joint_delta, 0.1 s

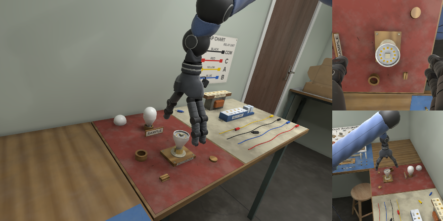R joints 121 14 -123 112 -57 19 25, 675 17 130, 0 0 -100, -93 36 0, 152, tips 0 -90 177, 15 88 179, -15 88 179. Torso joints 641. Base. Camera 432 504 405, 50 -78 -39, -81 -58 12

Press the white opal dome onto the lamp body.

Rt500498499i500502499m500502499 B500500500
